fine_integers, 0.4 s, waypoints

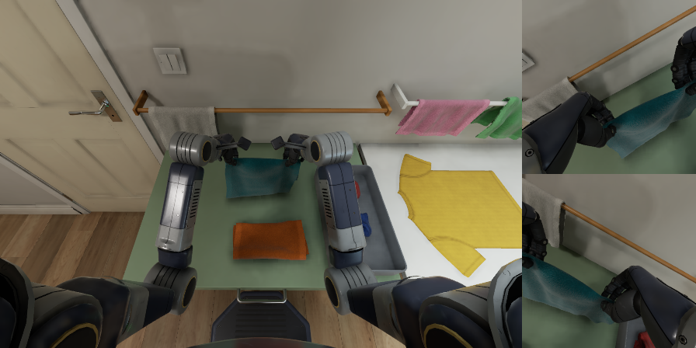R 521 -85 1033, 4 21 -98, 100 0 4, 1, tips 16 38 124, 22 54 125, 4 54 125, -12 52 120, -28 50 109. L 522 84 1033, 4 -21 -98, -100 1 -4, 1, tips 15 -40 123, 20 -58 125, 4 -55 125, -12 -55 120, -27 -52 109. Base. Head 0 55. Camera 106 0 1559, 57 0 -82, 0 -100 0
52140,-8479,103277,-21223,-21268,-2705,141,1596,3775,12355,2229,5405,12533,369,5427,12501,-1167,5160,12013,-2753,4961,10916,52206,8419,103264,21169,-21403,2701,112,1484,-4041,12325,2040,-5764,12536,391,-5542,12475,-1226,-5542,12013,-2705,-5176,10934,0,0,0,-5,9607

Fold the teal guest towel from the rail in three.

49948,-8465,101376,-21121,-21091,-2336,48,1769,5920,11422,1974,4135,12025,422,4785,12205,-1210,5195,12042,-2755,5027,10914,50004,8411,101418,21067,-21201,2309,0,1750,-5990,11471,1977,-4377,12011,441,-4958,12189,-1228,-5585,12058,-2713,-5167,10934,-19,-2,-2,0,9607
